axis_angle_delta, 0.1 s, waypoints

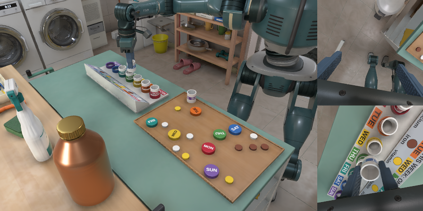R 295 -568 111, 0 -1 -100, 93 38 0, 35. L 446 243 235, 0 0 -100, 0 -100 0, 110. Base. Camera 1046 -31 596, -69 -38 -62, -45 89 -5

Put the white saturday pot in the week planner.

right position: -5.8 -12.9 -1.6; rotation: -0.04 0.02 -1.00 14.0; gripper: 3.3
left position: 0.0 0.0 0.0
base: 0.0 0.0 0.0
